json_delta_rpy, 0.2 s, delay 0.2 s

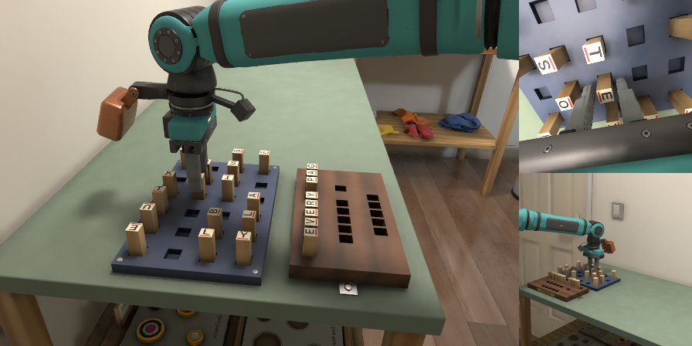R 839 413 36, 0 0 -100, -76 65 0, 30. Camera 299 655 371, 72 -49 -49, -56 -83 1

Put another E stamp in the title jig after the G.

{"arm": {"position": {"x": 0.8, "y": -0.4, "z": 0.2}, "grip": 0.00}}
